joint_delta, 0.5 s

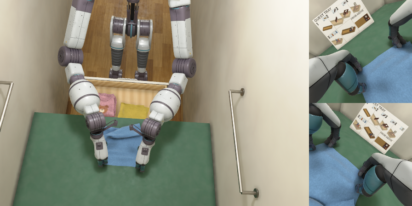R joints 40 16 -33 78 19 -67 21, 784 -100 822, -5 0 -100, 99 14 -5, 30, tips 21 33 153, 30 83 155, 6 83 154. L joints 42 16 -34 75 19 -68 23, 796 105 823, -8 1 -100, -99 10 8, 44, tips 21 -27 153, 30 -92 155, 6 -90 154. Torso joints 569. Base. Camera 1249 18 2385, -46 9 -88, -2 99 11

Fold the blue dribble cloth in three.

R488504501515484522508501t500499500i500500499m500500500 L478509502526477536513497t500500500i501506499m500501500 T499 B500500500
